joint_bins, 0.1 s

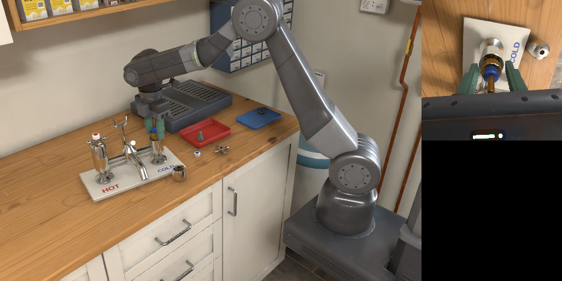R joints -29 44 66 0 70 115, 604 222 117, 0 0 -100, -100 -6 0, 43. Torso joints 484. Camera -264 785 708, 63 -58 -52, -68 -73 -2

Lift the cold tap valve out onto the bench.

128 128 128 127 127 163 100 128
